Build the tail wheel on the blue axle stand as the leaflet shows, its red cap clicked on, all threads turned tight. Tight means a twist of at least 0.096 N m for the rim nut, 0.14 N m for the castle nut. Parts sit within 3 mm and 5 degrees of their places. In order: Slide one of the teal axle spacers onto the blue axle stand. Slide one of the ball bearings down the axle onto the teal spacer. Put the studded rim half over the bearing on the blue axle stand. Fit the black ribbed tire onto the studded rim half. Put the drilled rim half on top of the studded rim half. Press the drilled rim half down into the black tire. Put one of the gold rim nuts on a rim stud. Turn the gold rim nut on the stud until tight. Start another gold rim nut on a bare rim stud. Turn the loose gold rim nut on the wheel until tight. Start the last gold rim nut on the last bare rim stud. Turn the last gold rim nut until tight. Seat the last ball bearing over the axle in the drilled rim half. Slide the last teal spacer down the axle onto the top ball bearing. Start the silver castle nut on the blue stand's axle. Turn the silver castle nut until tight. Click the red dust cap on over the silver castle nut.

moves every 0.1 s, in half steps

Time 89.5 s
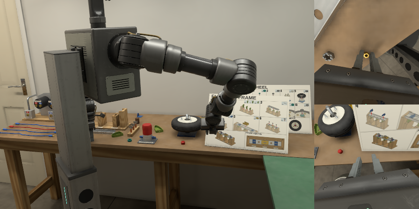C515 R565632578509571570599500488030e573542482 L394658634500600500534500406014e372541675

hold
hold
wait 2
L519482502500486500500
L538464504500470500500
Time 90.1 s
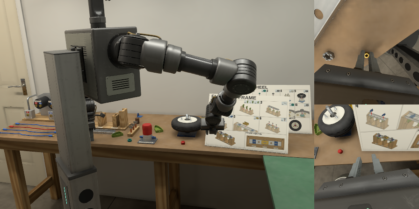C515 R565632578509571570599500488030e573542482 L395657634500600500536500407013e372540675

L562454506500450500500
L576458507499436502500
L592460509499428502500
L597462510500428503500
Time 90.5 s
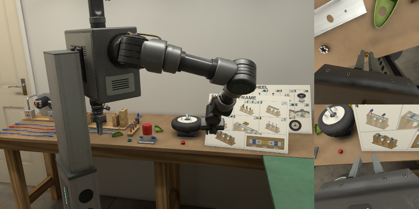C515 R565631577509571570599500488030e573542482 L410648635500600499571499429013e378539678

L602464509502426501500e603514528
L605464509502426501500
L606466507502424501500
L607466506500426503500
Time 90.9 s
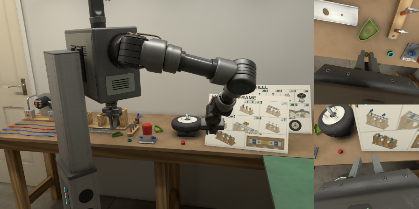C515 R565632578509571570599500488030e573542482 L431640637500600500596500474013e399541683

L610468506500424500500
L610468506500426500500
L612470504500426500500e609478497
L613470502500426500500
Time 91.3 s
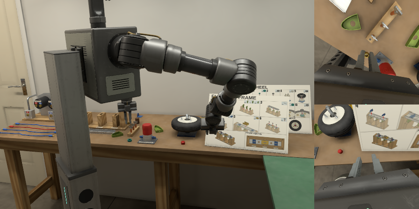C515 R565632578509571570599500488030e573542482 L454634638500600500597500526013e422538683

L613472502502426501500
L614472501500426500500
L614474501500426500500
L615476499500424500500e589472474
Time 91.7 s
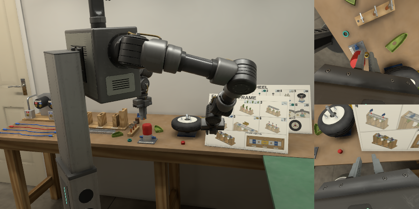C515 R565632578509571570599500488030e573542482 L477628638499600500571501570013e441535680

L615476499501426498500e592466468
L615476499501428498500e584472465
L612478500501428498500
L612482500500426500500
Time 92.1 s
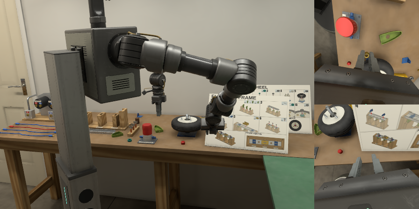C515 R565632577509571570599500488030e573542482 L501623638499600500526500597013e459529673

L611484498500426500500e578484450
L611486498501426498500e576480446
L610488500501426498500e576490440
L604492498501426498500
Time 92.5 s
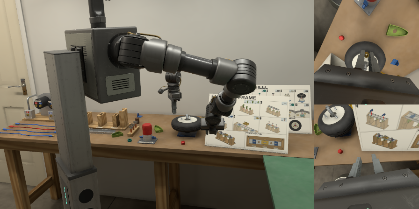C515 R565632578509571570599500488030e573542482 L524621638499600500473500596013e474527661

L598496498501428498500
L587504500501432498500
L566516501501446498500
L546524500501464498500
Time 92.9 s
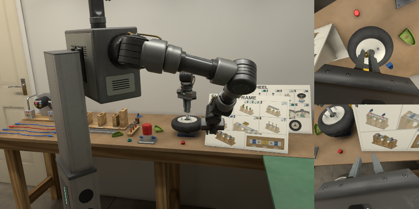C515 R565632578509571570599500488030e573542482 L542621637499600500433500574013e486530647

L524518501501482498500
hold
hold
hold
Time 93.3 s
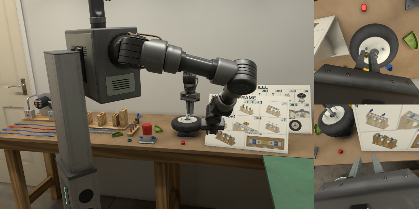C515 R565632578509571570599500488030e573542482 L545623637500600500427500568013e489532643

hold
L500500500
hold
hold
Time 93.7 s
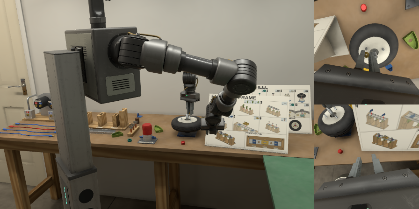C515 R565632578509571570599500488030e573542482 L545624638500600500427500568013e489532643

hold
L502518501
L503534500
L503534500
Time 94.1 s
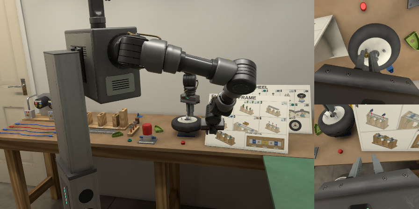C515 R565632578509571570599500488030e573542482 L545628638500600500427500568013e489535641

L503520500500500500500
L500514500
L498512499
L500512500
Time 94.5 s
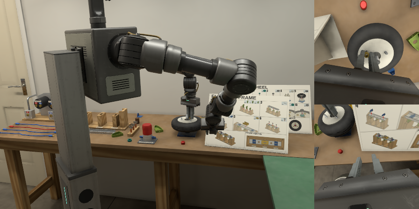C515 R565632578509571570599500488030e573542482 L545631638500600500427500568013e490537639

L500512500
L500514500
L500516500
L500510500
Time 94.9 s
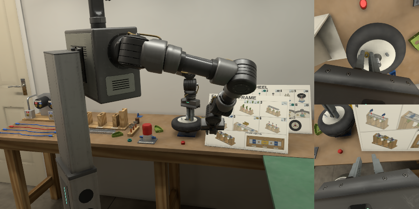C515 R565632578509571570599500488030e573542482 L545634638500600500427500568013e490539638

hold
hold
L500504500500548500500
L500504500500598500500e504482501
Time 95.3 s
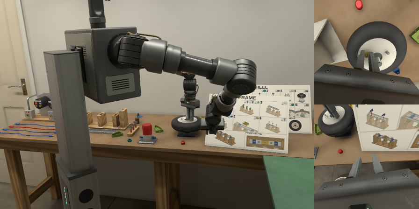C515 R565631578509571570599500488030e573542482 L545634638500600500443500582013e490539638

L500504500500624500500
L500504500500626500500
L502504501500628500500e507474498
L500504500500628500500
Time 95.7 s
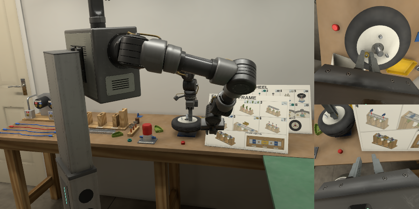C515 R565632577509571570599500488030e573542482 L545634638500600500528500596013e492534637

L500504500500628500500e507488498
L500504500500626500500e500500500
L500504500499628502500e498506496
L500504500500628500500e500506500
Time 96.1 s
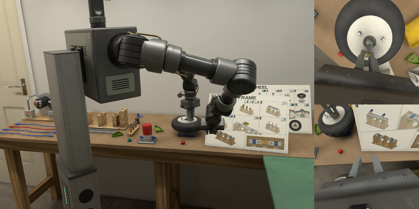C515 R565631578509571570599500488030e573542482 L545634638500600500592500538013e492532637

L500504500500626500500e501504498
L500504500500626500500e501502498
L500504500500628500500e500502500
L498504499498626499500e499502504
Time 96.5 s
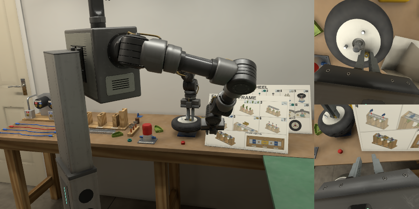C515 R565632577509571570599500488030e573542482 L546634638500600500588501452013e493532636

L498504499498628499500e499504504
L498504499500628500500e502502501
L498504499500628500500e502504501
L498504499499618502500
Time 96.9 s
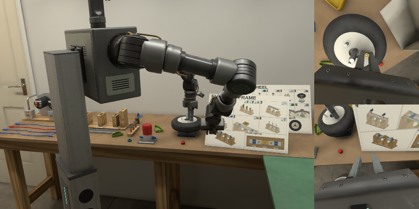C515 R565632577509571570599500488030e573542482 L546634638500600500518500402013e492532637

L498504499499576502500e500502497
hold
L497504500498506499500
hold
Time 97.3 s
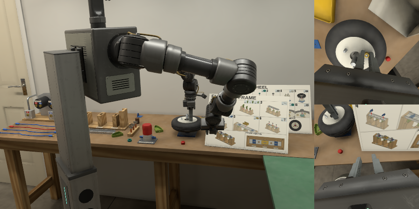C515 R565631577509571570599500488030e573542482 L546634638500600500495500400013e493532637

hold
hold
L498504499500500500510
L498504499500500500507
hold
